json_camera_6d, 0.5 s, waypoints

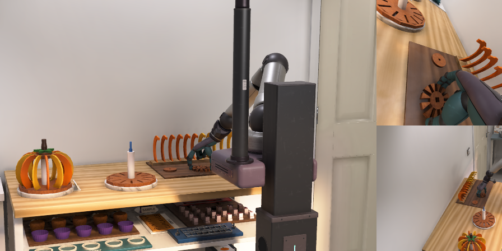R 56 179 2654, 0 99 16, -97 -4 24, 73, tips 15 2 124, 23 91 125, 6 91 125, -10 40 60, -21 40 54. Base. Camera 637, 0 -99 -17
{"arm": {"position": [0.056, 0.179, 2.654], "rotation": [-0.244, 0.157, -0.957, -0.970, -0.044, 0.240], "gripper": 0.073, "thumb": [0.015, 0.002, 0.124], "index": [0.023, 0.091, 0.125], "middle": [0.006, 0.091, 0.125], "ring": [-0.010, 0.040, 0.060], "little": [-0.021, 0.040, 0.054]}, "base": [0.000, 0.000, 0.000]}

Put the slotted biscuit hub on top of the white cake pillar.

{"arm": {"position": [0.012, 0.140, 2.621], "rotation": [-0.197, 0.159, -0.967, -0.980, -0.036, 0.194], "gripper": 0.059, "thumb": [0.015, 0.013, 0.125], "index": [0.023, 0.086, 0.126], "middle": [0.006, 0.085, 0.124], "ring": [-0.010, 0.041, 0.057], "little": [-0.021, 0.041, 0.051]}, "base": [0.000, 0.000, 0.000]}
